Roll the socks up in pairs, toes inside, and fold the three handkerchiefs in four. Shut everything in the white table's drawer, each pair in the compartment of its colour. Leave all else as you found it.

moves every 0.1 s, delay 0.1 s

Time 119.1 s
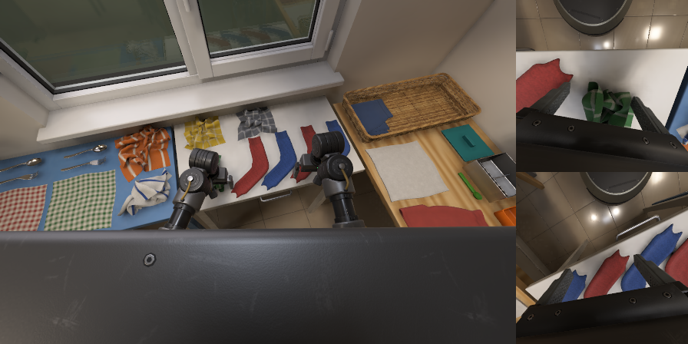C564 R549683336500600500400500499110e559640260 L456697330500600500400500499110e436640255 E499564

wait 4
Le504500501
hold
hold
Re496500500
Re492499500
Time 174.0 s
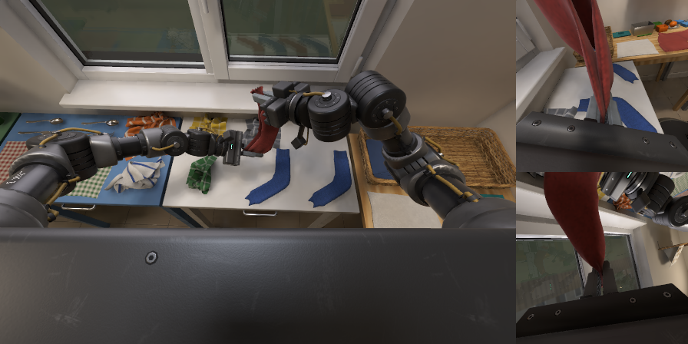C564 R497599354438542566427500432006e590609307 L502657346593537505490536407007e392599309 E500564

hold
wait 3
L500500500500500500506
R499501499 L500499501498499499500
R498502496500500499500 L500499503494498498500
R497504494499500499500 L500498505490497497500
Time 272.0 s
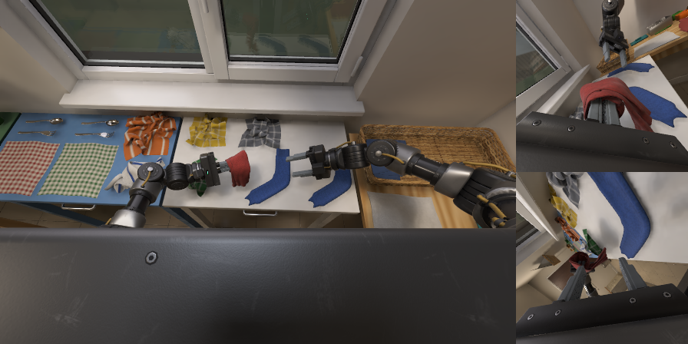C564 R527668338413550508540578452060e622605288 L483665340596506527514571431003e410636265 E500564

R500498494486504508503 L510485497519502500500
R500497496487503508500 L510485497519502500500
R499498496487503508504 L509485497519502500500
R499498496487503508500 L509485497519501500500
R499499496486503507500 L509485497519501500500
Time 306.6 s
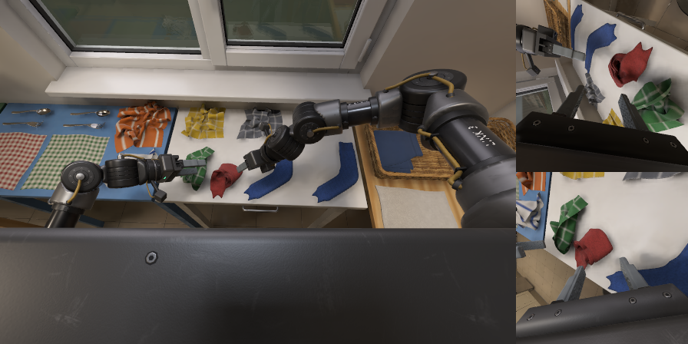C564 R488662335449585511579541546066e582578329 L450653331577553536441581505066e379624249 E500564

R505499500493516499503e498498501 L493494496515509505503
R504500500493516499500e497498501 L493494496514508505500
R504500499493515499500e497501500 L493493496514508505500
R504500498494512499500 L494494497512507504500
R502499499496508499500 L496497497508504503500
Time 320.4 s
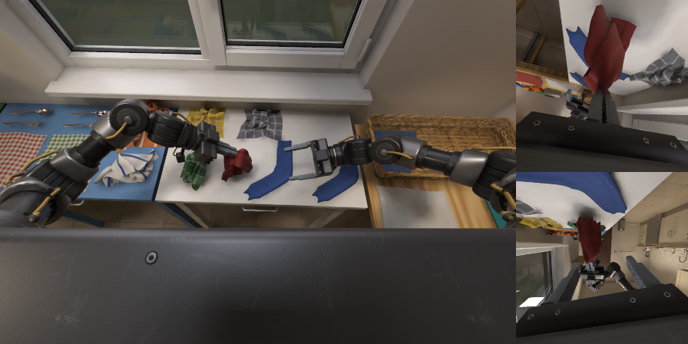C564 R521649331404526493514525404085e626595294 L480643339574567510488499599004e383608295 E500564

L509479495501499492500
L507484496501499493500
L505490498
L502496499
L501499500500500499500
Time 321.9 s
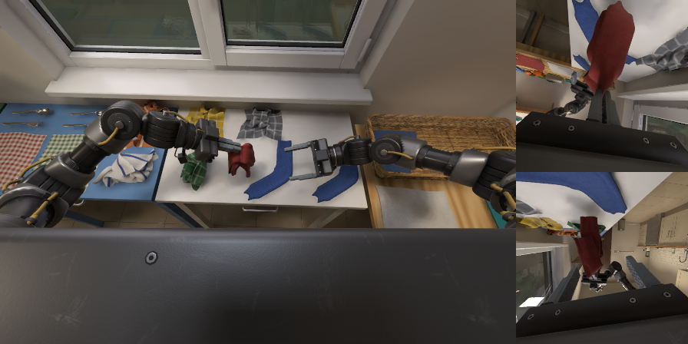C564 R521649331404526493514525404085e626595294 L484635337581558512485499599004e382609291 E500564

hold
hold
hold
hold
hold
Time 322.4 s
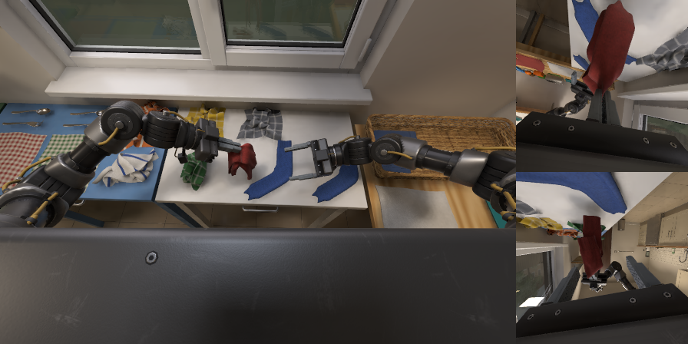C564 R521649331404526493514525404085e626595294 L484635337581558512485499599004e382609291 E500564

hold
hold
hold
hold
hold
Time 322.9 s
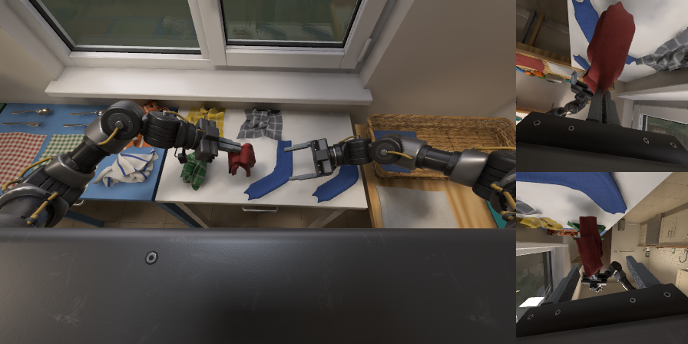C564 R521649331404526493514525404085e626595294 L484635337581558512485499599004e382609291 E500564

hold
hold
hold
hold
hold
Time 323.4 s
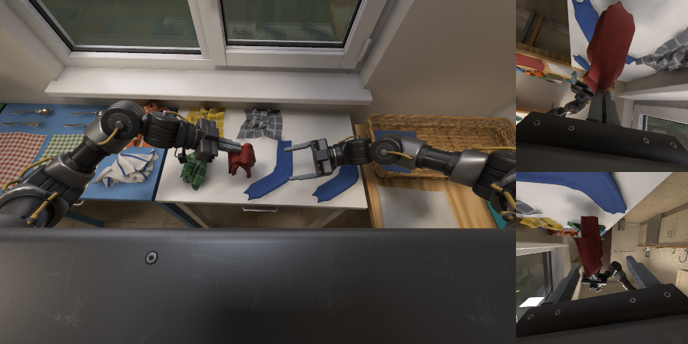C564 R521649331404526493514525404085e626595294 L484635337581558512485499599004e382609291 E500564

hold
L500500504
L500500508
L501500512
L500500514
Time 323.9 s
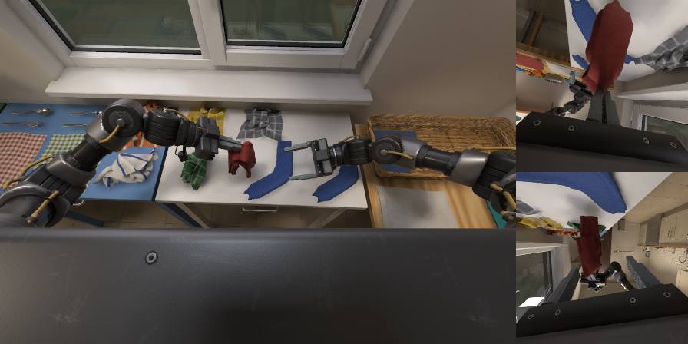C564 R521649331404526493514525404085e626595294 L484635339581558512485499599004e382609292 E500564

L500502513
L499505510
L498510506
L497513502
L496514500
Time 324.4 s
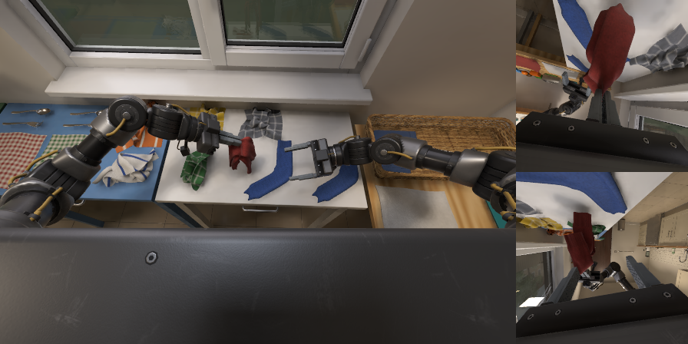C564 R521649331404526493514525404085e626595294 L484638344581558512486499599004e384608295 E500564

L494514500
L492513500
L490513500
L489511500
L488510500
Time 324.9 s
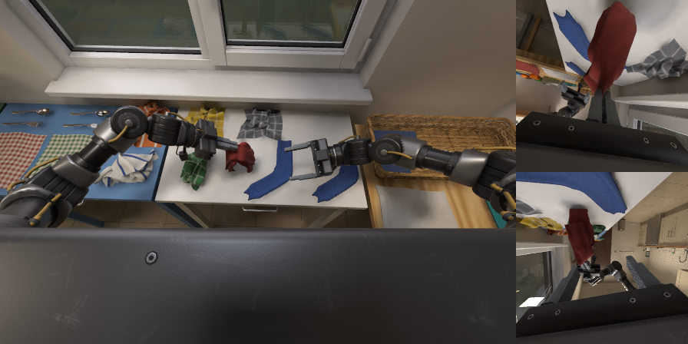C564 R521649331404526493514525404085e626595294 L480645344581558512485499599004e383610291 E500564

L487508501
L487507501
L490506500
L492504500
hold
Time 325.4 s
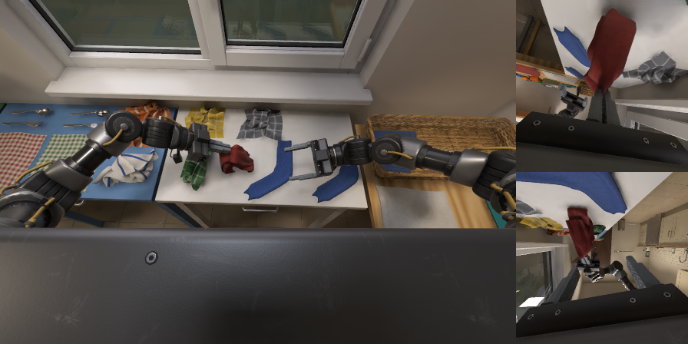C564 R521649331404526493514525404085e626595294 L474649345581558512485499599004e380610288 E500564

L499500500
hold
hold
hold
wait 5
L503500499
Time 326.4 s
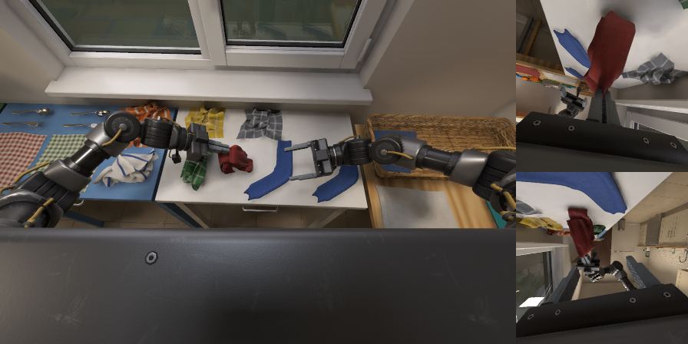C564 R521649331404526493514525404085e626595294 L473649345581558512485499599004e379610288 E500564

L507500498
L511501497
L512502497
L511504498
L508507498
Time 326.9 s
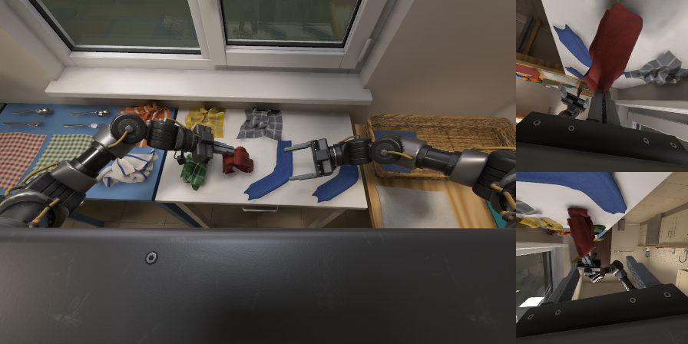C564 R521649331404526493514525404085e626595294 L477650344581558512485499599004e381611288 E500564

L502511499
L497512500
L493512500
L491511500
L489509500
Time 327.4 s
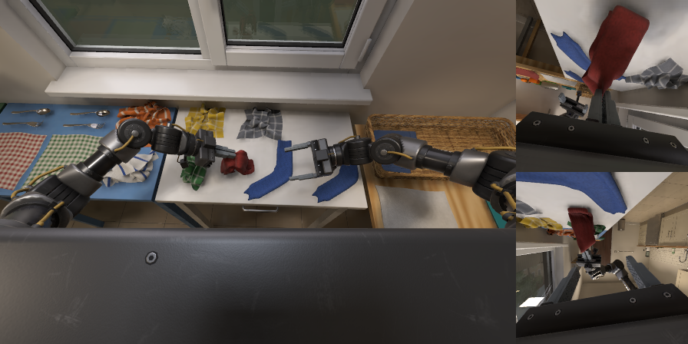C564 R521649331404526493514525404085e626595294 L477655343581558512485499599004e383613287 E500564

L488507500
L490505500
L494503500
L497501500
hold
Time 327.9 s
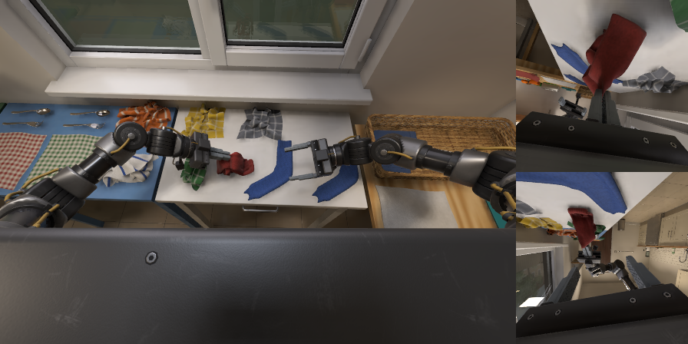C564 R521649331404526493514525404085e626595294 L473658343581557512485499599004e381613285 E500564

hold
hold
L500494501
L502486502
L505479503
L507475504
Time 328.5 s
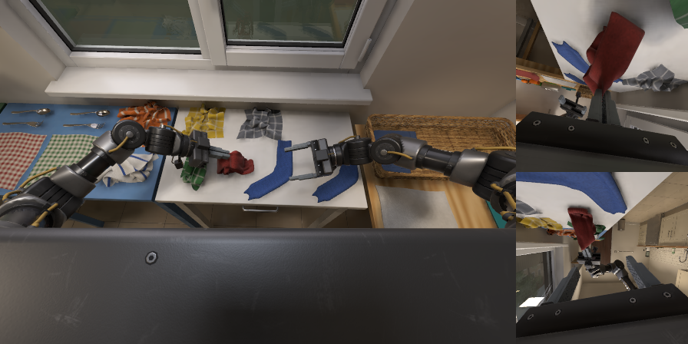C564 R521649331404526493514525404085e626595294 L473656344581558512485499599004e380612286 E500564

L510474505499500500500
L513475506
L516478506
L519480506
L522483506500501500500
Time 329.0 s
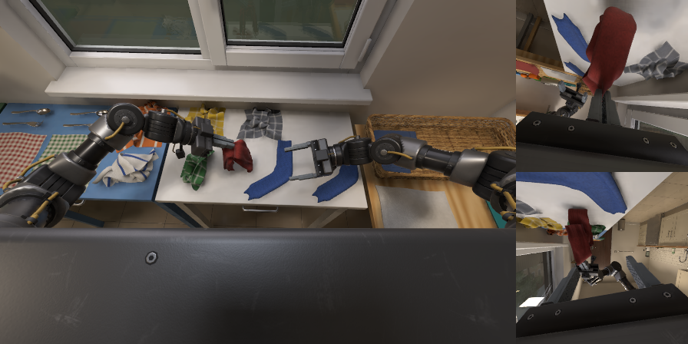C564 R521649331404526493514525404085e626595294 L479643347581558512485500599004e383609293 E500564

L523486506
L519490505
L513494502
L506496501
hold
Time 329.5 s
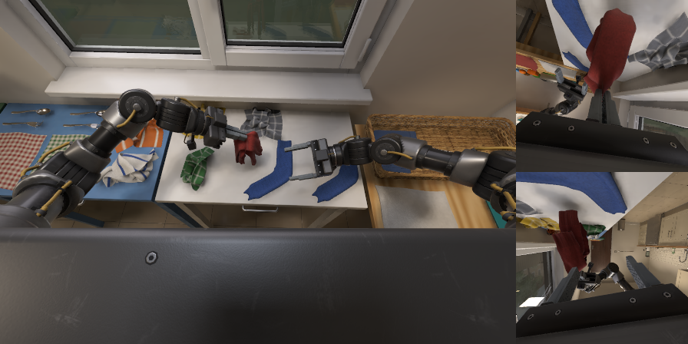C564 R521649331404526493514525404085e625595294 L488637349581558511486500599004e389608300 E500564

hold
hold
hold
hold
hold
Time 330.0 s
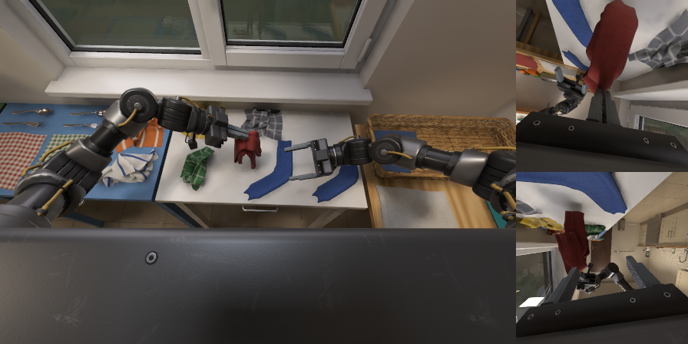C564 R521649331404526493514525404085e626595294 L489636349581558511486500599004e390608300 E500564

hold
hold
hold
hold
hold
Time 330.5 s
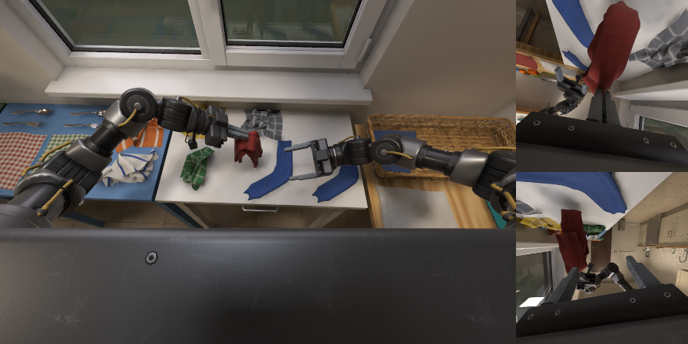C564 R521649331404526493514525404085e626595294 L489636349581558511486500599004e390608300 E500564

hold
hold
hold
hold
hold
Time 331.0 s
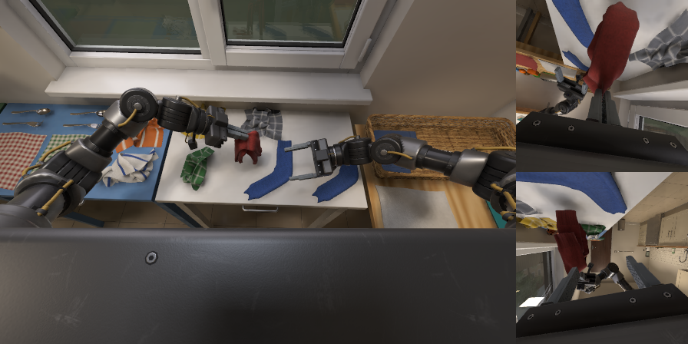C564 R521649331404526493514525404085e626595294 L489636349581558511486500599004e390608300 E500564

hold
hold
hold
hold
hold
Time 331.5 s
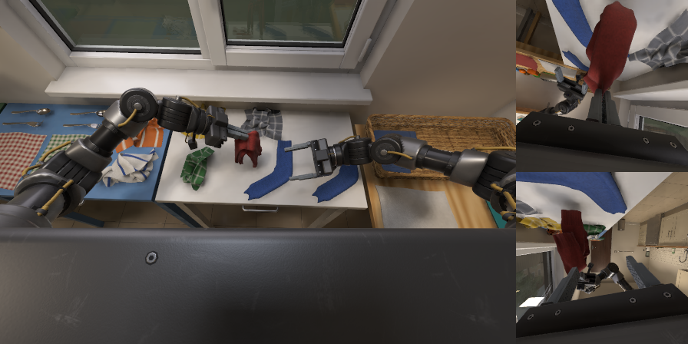C564 R521649331404526493514525404085e626595294 L489636349581558511486500599004e390608300 E500564

hold
hold
hold
hold
hold
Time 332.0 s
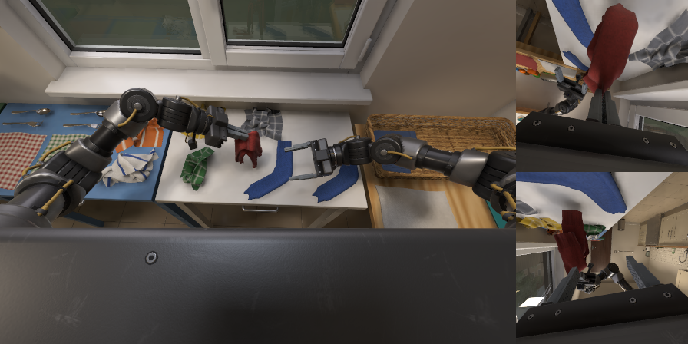C564 R521649331404526493514525404085e626595294 L489636349581558511486500599004e390608300 E500564

hold
hold
hold
hold
hold
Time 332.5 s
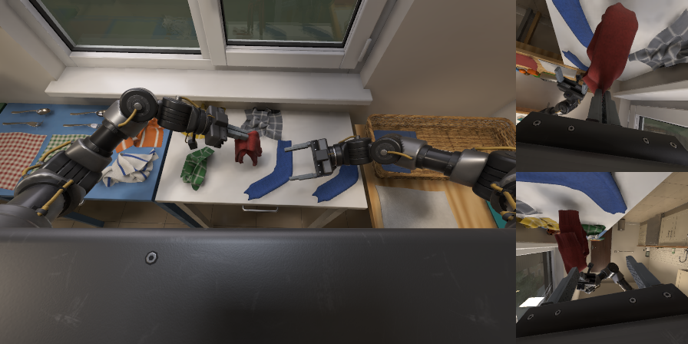C564 R521649331404526493514525404085e626595294 L489636349581558511486500599004e390608300 E500564

hold
hold
hold
R500500500499500500497
R499502502499501497500 L500502500
R498504506498502493500 L500504500
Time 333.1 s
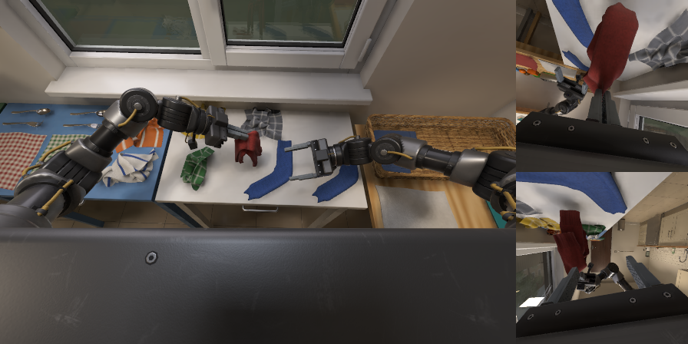C564 R521649331404526493514525404085e626595294 L489636349581558511486500599004e390608300 E500564

R497506509497503489497 L498506499
R496507511497504487500e496490513 L496508500500499500500
R495509511497505486497 L495508500
R494510512497505485500 L495508500
R493512512496505486497 L494508500
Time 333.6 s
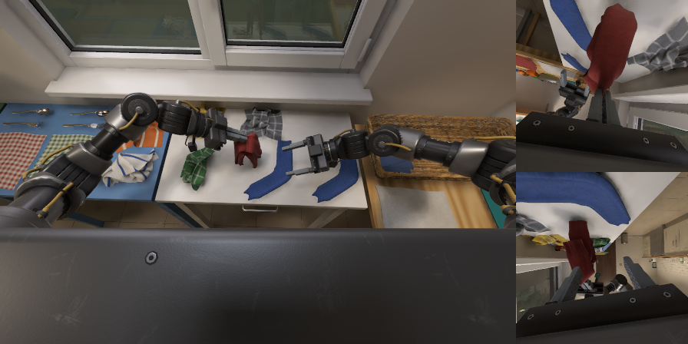C564 R520652335410543497512518402076e624591299 L488639349581558512485500599004e389609298 E500564

R492513513496505486500 L492508500
R491514513496506486497 L490508500
R490514513496506486500 L489508500
R488515513496506486497 L489508500
R487515513496505487500 L489507500
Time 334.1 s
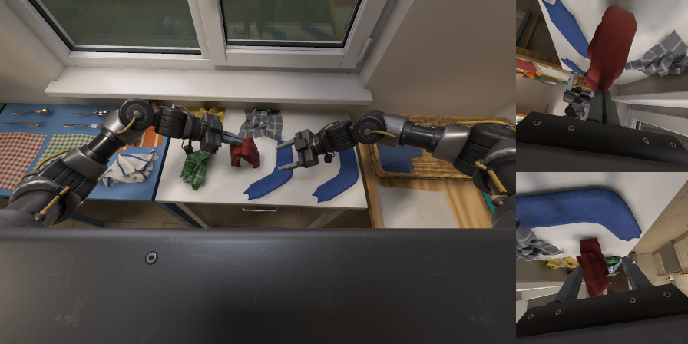C564 R516659341422563501506509401070e615590307 L484643349581558512485500599004e387610296 E500564

R487515512497505488497 L488507501
R487515512497505489500 L488507501
R486515511498504489497 L488507500
R485514510498504490500 L488506500
R488511508498504492497 L490504500
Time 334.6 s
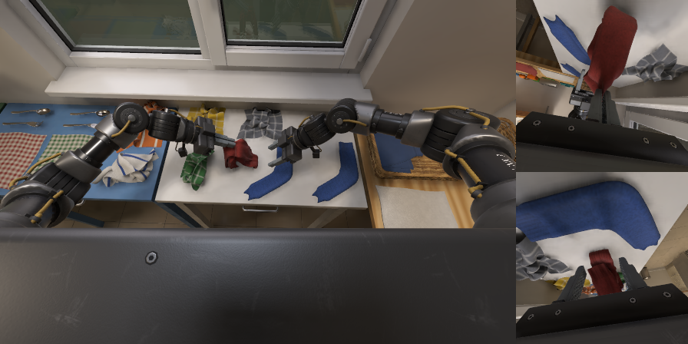C564 R508668349440580503497501400061e600590317 L477648349581558512485500599004e384609293 E500564

R492508505499502494500 L494503500
R496504502500501497497 L498502500
R499501500
R501500500500500500497 L500500500
hold
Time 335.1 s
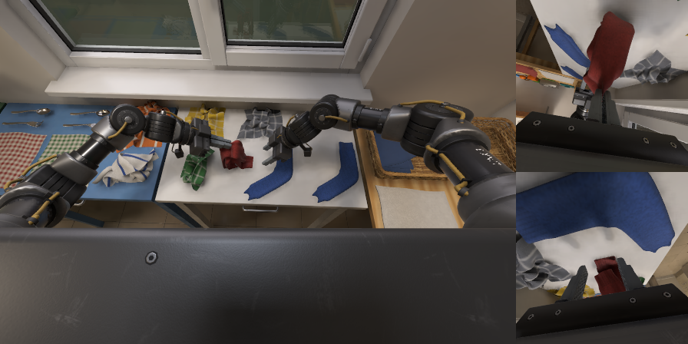C564 R504671351447585504493500400055e592590320 L474649350581558512485500599004e382609292 E500564

R500499500500500500497
hold
R500500500500500500497
hold
R500500499500500500497
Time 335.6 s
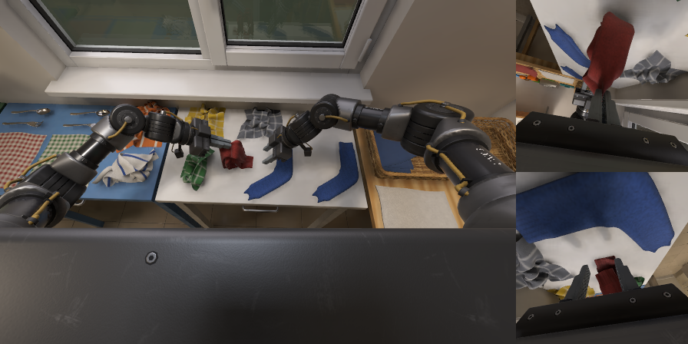C564 R504671351447585503493500400046e592590320 L474649350581558512485500599004e382609292 E500564

hold
R500500500500500500497
hold
R500500500500500500497
hold
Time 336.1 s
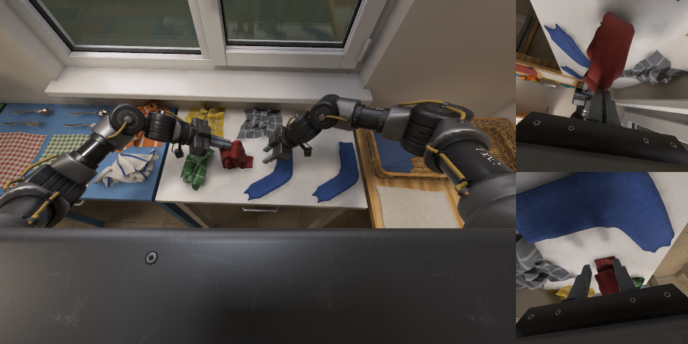C564 R504671351447585503494500400040e592590321 L474649350581558512485500599004e382609292 E500564

R500500500500500500497
hold
R500499500500500500497
hold
R500500500500500500497
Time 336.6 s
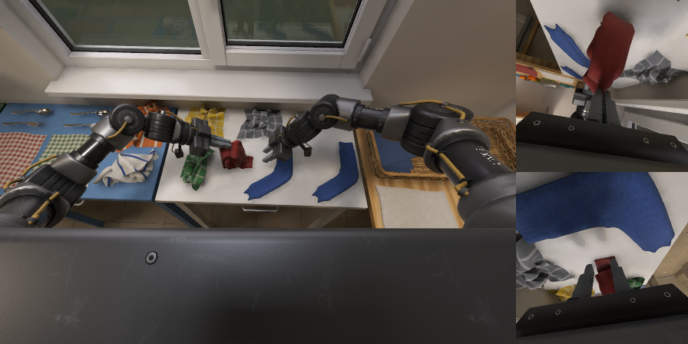C564 R504671351447585503494500400031e591590321 L474649350581558512485500599004e382609292 E500564

hold
R500500499500500500497
hold
hold
R497501500
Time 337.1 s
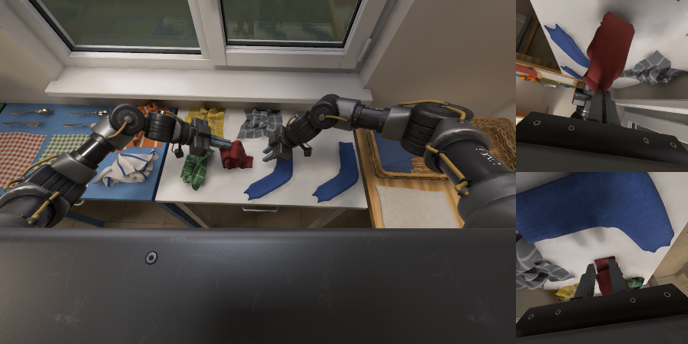C564 R504671351447585503494500400025e592590320 L474649350581558512485500599004e382609292 E500564

R492503501
R487506501
R483508501e482503504
R482509501
R481509501
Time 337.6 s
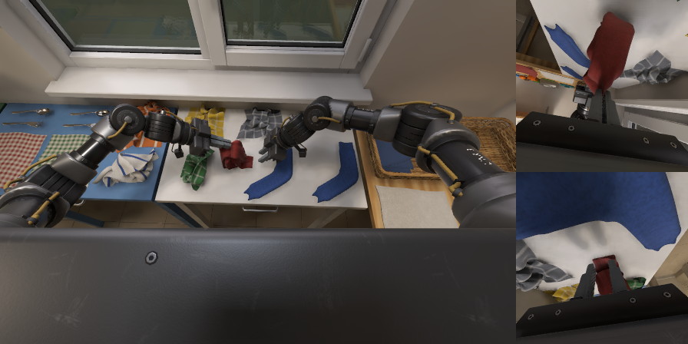C564 R499674351447585503494500400025e586592321 L474649350581558512485500599004e382609292 E500564

R481510500
R482510501
R485509501
R488507500
R493503500
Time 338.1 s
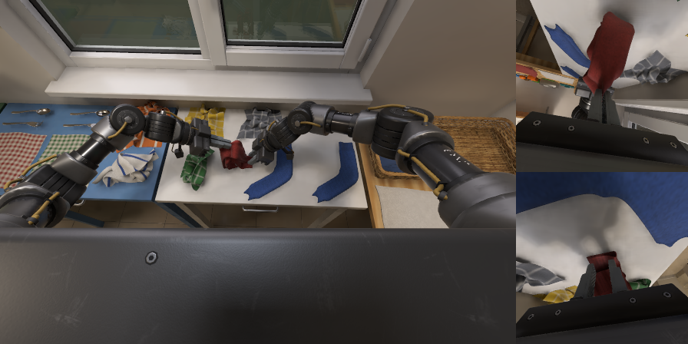C564 R490679352447585503494500400025e576595322 L474649350581558512485500599004e382609292 E500564

R498501500500500500497
hold
hold
hold
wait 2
R500501500500500500503
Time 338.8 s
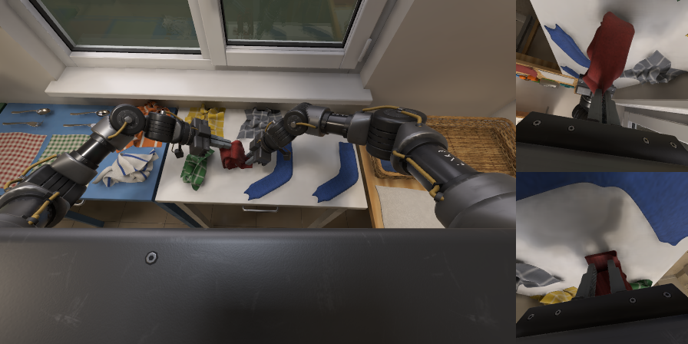C564 R488680352447585503494500400022e574595322 L474649350581558512485500599004e382609292 E500564

R500503500
R500504500
R500504500
R500504500500500500497
R500503500
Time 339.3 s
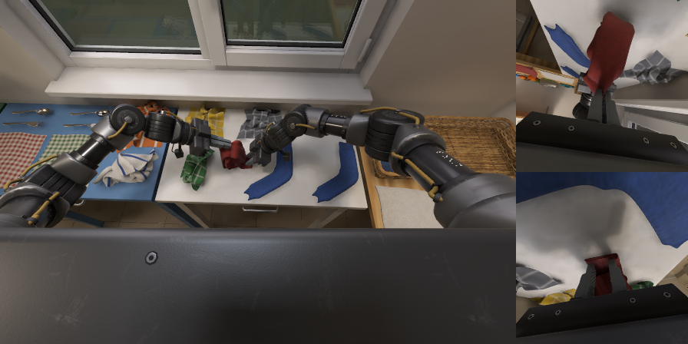C564 R488682352447585503494500400025e573596321 L474649350581558512485500599004e382609292 E500564

R500502500
R500500500
hold
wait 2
R500500500500500500503
hold
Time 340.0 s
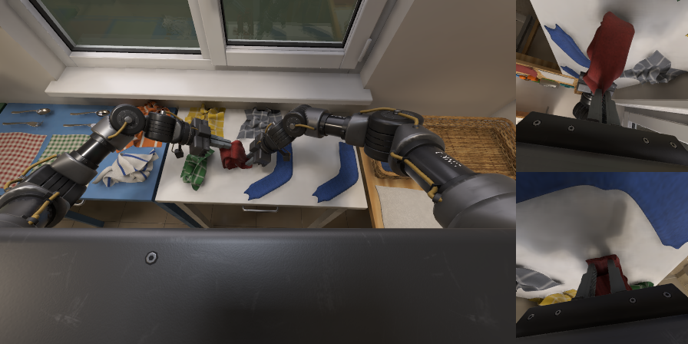C564 R488682352447585503494500400022e573596321 L474649350581558512485500599004e382609292 E500564

R500500500
R500500500500500500497 L501501499
L502504498
L503507496
L503510495
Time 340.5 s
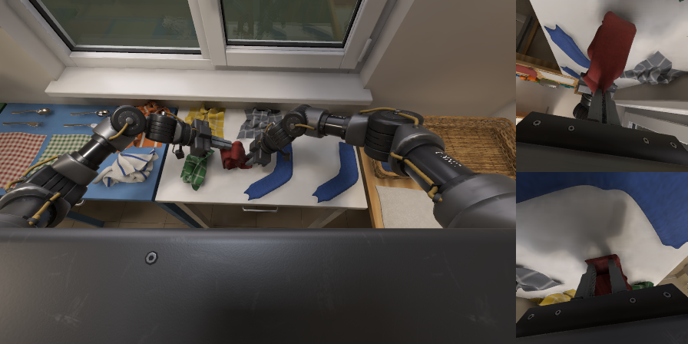C564 R488682352447585503494500400022e573596321 L475650349581558512485500599004e382609292 E500564

L502512495
L500513497
L497513498
L495513498
R500500500500500500503 L492513499
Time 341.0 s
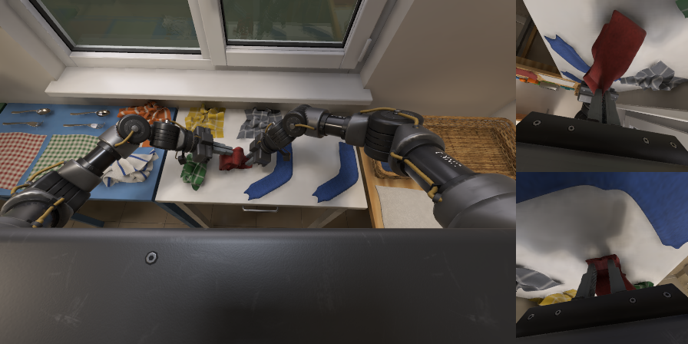C564 R488682352447585503494500400022e573596321 L475657347581558512485500599004e383612289 E500564

L491511500
L491509501
R500500500500500500497 L493507501
L495504500
hold
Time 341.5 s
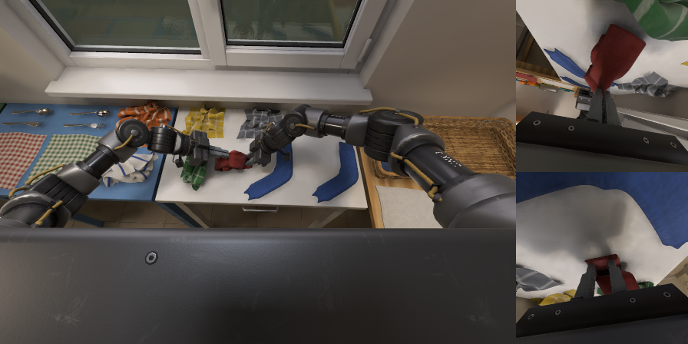C564 R488682352447585503494499400022e573596321 L471662347581558512485500599004e382612288 E500564

hold
L500500500
hold
hold
R500500500500500500503
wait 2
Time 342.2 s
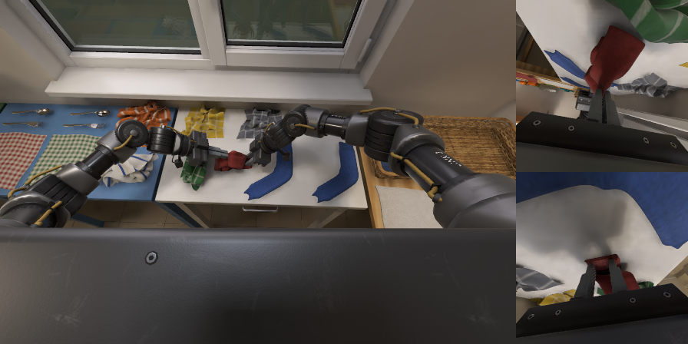C564 R488682352447585503494499400025e573596321 L470662347581558512485500599004e382612287 E500564

R502498499 L501496500
R503497499501500500505 L502492500
R505495500 L503488500501501499500
R506494500500500500509 L504486499
R507494500 L505485499
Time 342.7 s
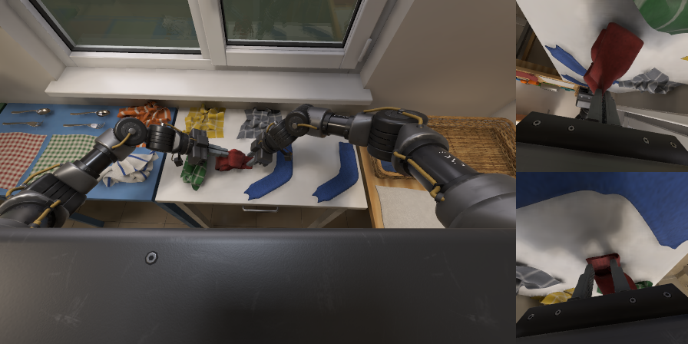C564 R489680352447585504494500400037e575596321 L471659347581557512486500599004e382612288 E500564

R507495499500500500510 L505485500
R507495499 L506485500
R508496499500500500514 L507486500
R510497500 L509488500
R510498499500500500510 L511492499
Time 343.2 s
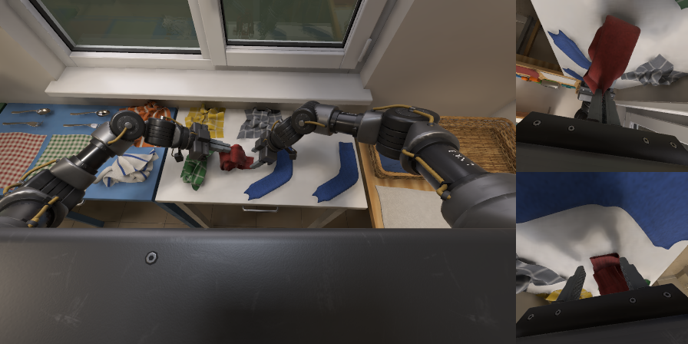C564 R493678352447585504494500400063e579594322 L474651347581557512486499599004e381610289 E500564

R510499500 L514497499
R509500500500500500504 L515500499
R507500499 L511502500
R504500499 L508502500
R502500500
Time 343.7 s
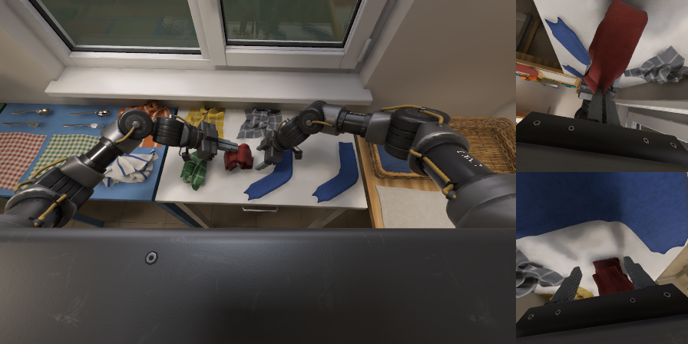C564 R498678352447585504494500400077e584594321 L480650347581557512486500599004e385612291 E500564

hold
hold
hold
hold
hold
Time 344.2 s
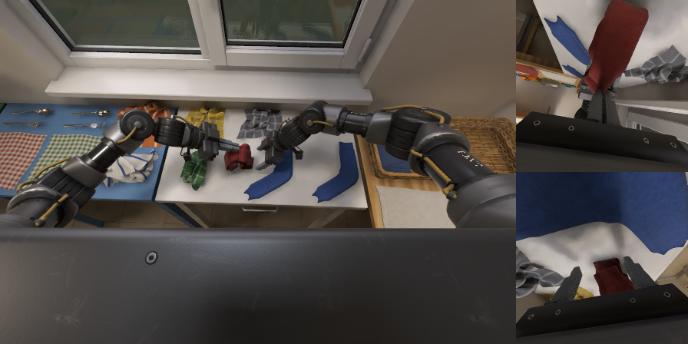C564 R498678352447585504494500400077e584594321 L481650347581557512486500599004e386612292 E500564

hold
hold
hold
hold
hold
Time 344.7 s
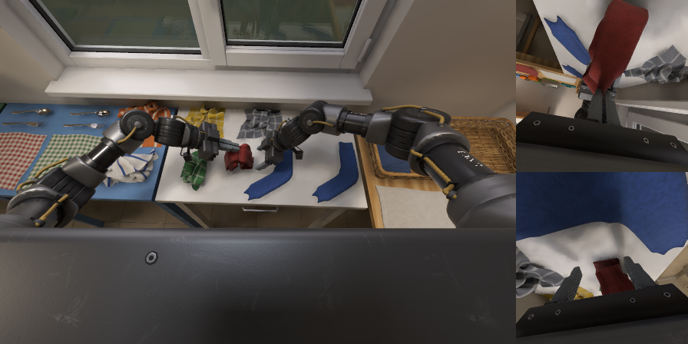C564 R498678352447585504494500400077e584594321 L481650347581557512486500599004e386612292 E500564

hold
hold
hold
hold
L501503499
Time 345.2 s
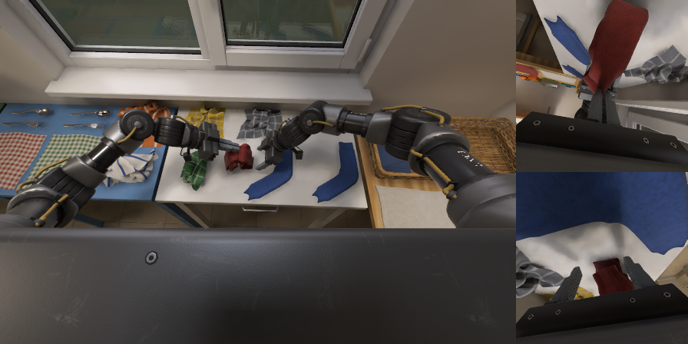C564 R498678352447585504494500400077e584594321 L481650347581557512486500599004e386612292 E500564

L501507498
L499510498499499500500
L496510498
L492509499
L489507500
